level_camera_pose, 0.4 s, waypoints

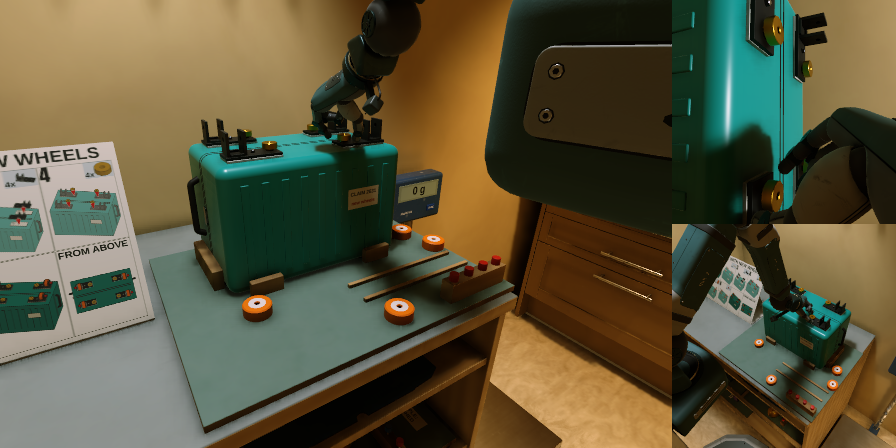R 13 134 713, 24 80 55, -91 -2 41, 25, tips 15 21 124, 15 78 126, 6 44 74. Base. Camera 399, 0 41 91, 100 -1 0
R503534428524580555409498541025t500500500i500500500m500500500 B500500500

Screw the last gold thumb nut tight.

R504534428524576560407500537024t500498500i500491500m499500500
